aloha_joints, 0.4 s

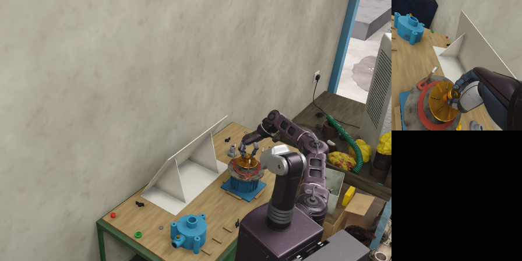R joints 91 58 -94 48 127 -72 -68, 562 -398 186, 0 0 -100, 61 79 0, 18, tips 12 25 104, 17 56 105, 3 55 105, -11 51 103, -23 53 91. Torso joints 743. Base. Camera -449 673 1238, 66 -51 -54, -59 -81 5
[1.589, 1.006, -1.648, 0.843, 2.209, -1.249, -1.190, 0.23, 0.012, 0.025, 0.104, 0.017, 0.056, 0.105, 0.003, 0.055, 0.105, -0.011, 0.051, 0.103, -0.023, 0.053, 0.091, 0.743, 0.000, 0.000, 0.000]

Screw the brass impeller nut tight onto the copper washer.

[1.615, 1.093, -1.678, 1.045, 2.120, -1.084, -0.914, 0.04, 0.016, 0.051, 0.093, 0.017, 0.042, 0.101, 0.004, 0.049, 0.103, -0.011, 0.050, 0.102, -0.023, 0.053, 0.091, 0.743, 0.000, 0.000, 0.000]
